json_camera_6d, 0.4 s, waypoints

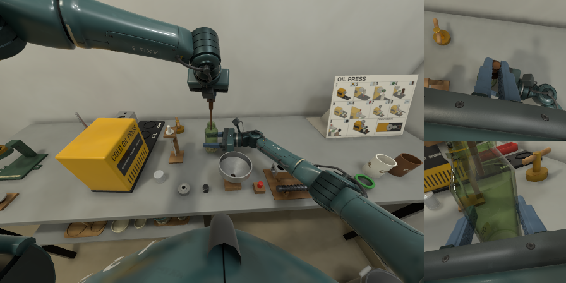R -21 -7 643, -97 1 24, 17 -67 73, 57. L -5 -162 492, 5 9 99, 100 6 -6, 11. Base. Head 3 43. Camera 491, 0 -74 -68
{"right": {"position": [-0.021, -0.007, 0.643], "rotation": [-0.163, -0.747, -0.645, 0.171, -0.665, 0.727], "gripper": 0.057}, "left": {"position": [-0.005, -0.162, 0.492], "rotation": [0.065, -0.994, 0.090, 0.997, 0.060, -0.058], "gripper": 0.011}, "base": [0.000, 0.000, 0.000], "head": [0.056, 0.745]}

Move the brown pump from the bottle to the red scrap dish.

{"right": {"position": [-0.020, 0.001, 0.648], "rotation": [-0.176, -0.746, -0.642, 0.173, -0.666, 0.726], "gripper": 0.047}, "left": {"position": [-0.031, -0.210, 0.451], "rotation": [-0.039, -0.994, 0.099, 0.998, -0.044, -0.050], "gripper": 0.000}, "base": [0.000, 0.000, 0.000], "head": [0.056, 0.745]}
